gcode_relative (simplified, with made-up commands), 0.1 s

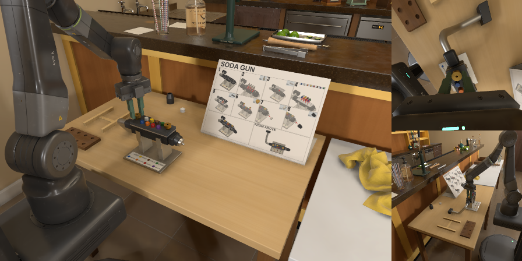R 421 28 934, 0 0 -100, 94 -33 0, 24. Base. Camera -220 -609 1416, 72 44 -54, 51 -86 -2

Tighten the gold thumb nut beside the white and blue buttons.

G91 G1 X0.0 Y0.0 Z0.0 A0.0 B0.0 C-11.8 S0.1
